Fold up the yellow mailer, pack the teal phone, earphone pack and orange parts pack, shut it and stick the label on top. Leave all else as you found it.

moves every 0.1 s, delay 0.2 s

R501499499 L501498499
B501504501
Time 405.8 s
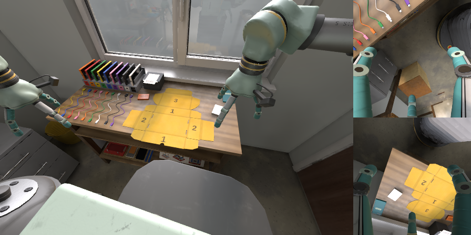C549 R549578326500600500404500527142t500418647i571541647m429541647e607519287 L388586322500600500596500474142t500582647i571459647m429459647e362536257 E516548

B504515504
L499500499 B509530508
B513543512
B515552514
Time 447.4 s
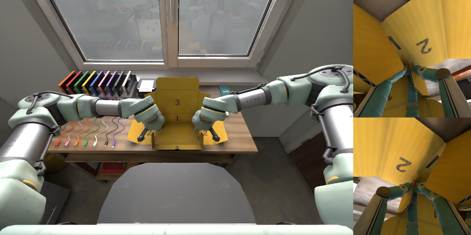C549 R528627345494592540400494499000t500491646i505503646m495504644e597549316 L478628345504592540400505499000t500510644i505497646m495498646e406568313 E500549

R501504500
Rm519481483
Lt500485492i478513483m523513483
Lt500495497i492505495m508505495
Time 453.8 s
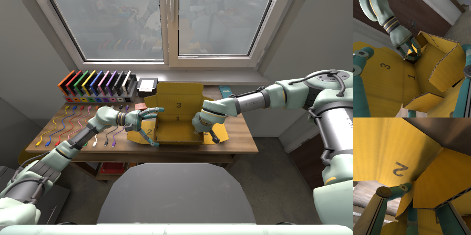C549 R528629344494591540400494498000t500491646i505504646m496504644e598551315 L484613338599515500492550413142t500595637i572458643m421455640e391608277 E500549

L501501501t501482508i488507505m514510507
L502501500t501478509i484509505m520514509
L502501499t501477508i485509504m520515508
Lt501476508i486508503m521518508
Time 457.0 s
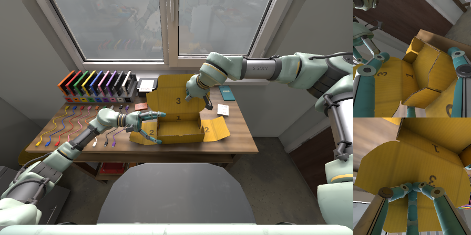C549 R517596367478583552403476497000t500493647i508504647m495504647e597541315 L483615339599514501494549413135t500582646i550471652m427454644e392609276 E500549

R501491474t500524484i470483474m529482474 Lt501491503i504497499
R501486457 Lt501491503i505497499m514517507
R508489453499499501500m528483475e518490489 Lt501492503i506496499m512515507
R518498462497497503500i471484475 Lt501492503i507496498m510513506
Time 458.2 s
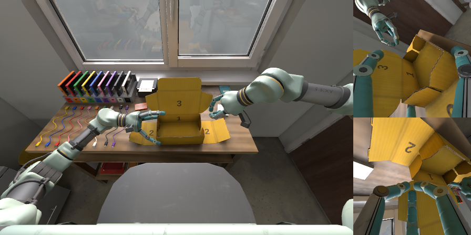C549 R544604345456583533411456490011t500486647i512507647m489507646e628551290 L483615339599514501494550413142t500587644i560465650m429456645e391609276 E500549

R547536490481492522500i506504500 Lt502487505
R533531493484493520500t500495500i505503500m495503500 Lt502487505m512516506
R517521496489495514500m497502500 Lt501489504i503498499m508513505
R506511497 Lt501491504i507495498m505510504
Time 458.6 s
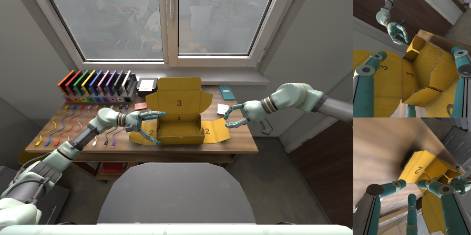C549 R562615340434575510425434495029t500477647i519511646m481511646e637558275 L483615339599514500494549413140t500587644i555468652m429456645e391609276 E500549

Lt501490504i506496498m506511504
R499499498 Lt501487504i499501500m512514506
Lt501487504i495503501m514515506
Lt501487505
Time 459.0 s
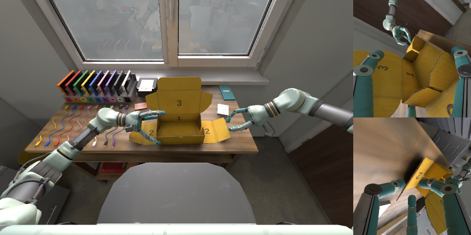C549 R565619339427569503431427498033t500475646i521512646m479512646e637562275 L483615339599514500493549413142t500587644i560465650m427456645e391609276 E500549

Lt501489504i498501500m512514506
Lt501489504i502499500m509514505
R498498500 Lt501489504
Lt501489504
Lt501489504m509513505
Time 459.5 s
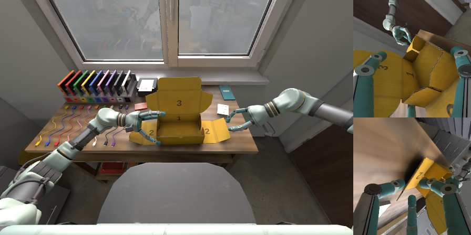C549 R565619339427569503431428498033t500475646i521512646m479512646e637562275 L483615339599514500494549413141t500586644i556468651m428456645e391609276 E500549

Lt502488504i499501500m510515505
Lt502488505i497502501m511515506
Lt502487505m511516506
R499500499t500503500i497498500m503498500 Lt502488505i498501500
R495506500500500501500t500506498i493496497m507496497 Lt502487505i498501500m512517506
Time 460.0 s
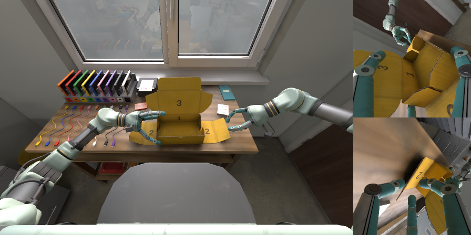C549 R565619340428569503431428498033t500475646i521512646m479512646e637562276 L483615339599514500494549413142t500586644i557467651m428456645e391609276 E500549

R490513501t500503500i498499500m502499500 Lt502486504i497501500m514517506
R485515501t500504501i497498501m503499501 Lt502486504i498501500m513517506
R484513500t500502501m501500502 Lt502487504i499500500
R488508499t500504501i497498501m503499501 Lt502488505i503499500m511515506
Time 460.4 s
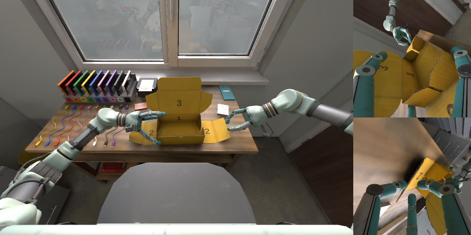C549 R564621340427568503432427498024t500480645i517510645m483510645e636563276 L483615339599514500493549413140t500586645i554469652m428457645e391609277 E500549

Rt500505500i495497500m504497500 Lt501490504i506497499m508512505
Rt500505500i495497500m505497500 Lt501491504i509495498m506509504
Rt500506500i495497500 Lt501491503
Rt500506500i495497500m505497500 Lt501490504i502499499m509511505
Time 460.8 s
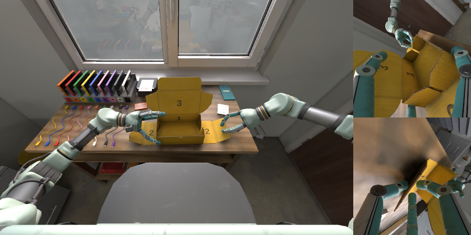C549 R560625340427568503432427498019t500483647i515509647m484509647e635566278 L483615339599514500494549413141t500587644i556468652m427457645e391609276 E500549

Rt500506500i494497500m505497500 Lt501489504i498501500m510512505
Rt500501499i494497499 Lt501490505
Rt500500499i494496499m505497499 Lt501490504
Ri495496499m506496499 Lt501490504m509512505
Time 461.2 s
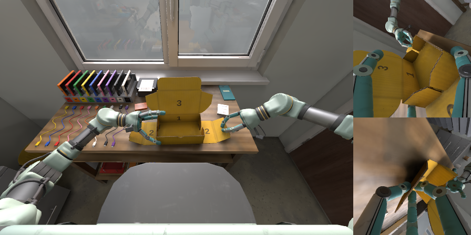C549 R560625340427568503432427498007t500489647i510506648m489506647e635566278 L483615339599514500494549413142t500586644i560465650m427456645e391609276 E500549

Rt500503499i497497498m503498498 Lt502487504i496502501m513515506
Rt500513494i486491490m513492491 Lt502485505i493504502m515516507
Rt500522488i476486480m523487481 Lt502486505
Rt500526483i471483473m528484475 Lt502487505i497501501m513516507
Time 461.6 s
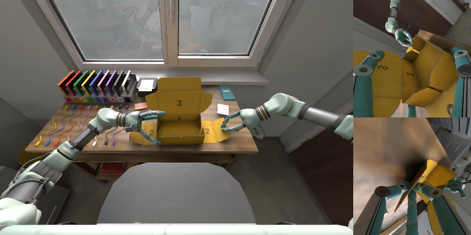C549 R560625340427568503432427498003t500487647i507504648m493504647e635566278 L483615339599514500494549413142t500587644i559466650m428457645e391609276 E500549

Ri472483474m527484476 Lt502488504i501499500m511516506
R500498499500500499500t500524484 Lt502489504i504498499m510515505
R499496499500500497500 Lt501490504i505497499m509513505
R496489499500500492500 Lt501491504i506497499m508512505
